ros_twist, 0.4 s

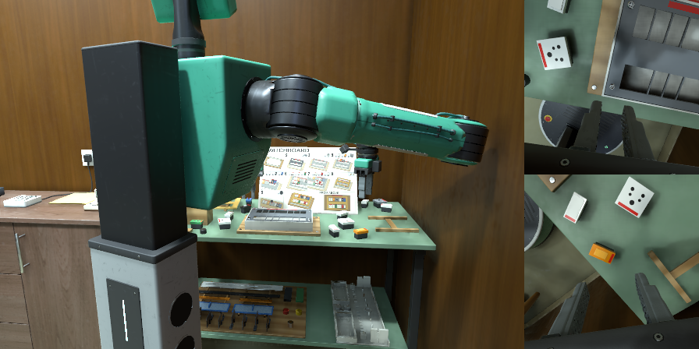R 589 -295 157, -1 0 -100, 99 -14 -1, 52. L 468 95 136, 0 0 -100, 37 -93 0, 23. Base. Camera -608 -531 459, 87 46 -20, 46 -89 -2

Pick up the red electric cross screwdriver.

right_twist: {linear: {x: 0.000, y: 0.000, z: 0.000}, angular: {x: 0.00, y: 0.00, z: 0.00}}
right_gripper: {position: 0.052}
left_twist: {linear: {x: -0.001, y: 0.036, z: 0.239}, angular: {x: 0.00, y: -0.01, z: -0.21}}
left_gripper: {position: 0.062}
cmd_vel: {linear: {x: 0.000, y: 0.000}, angular: {z: 0.000}}
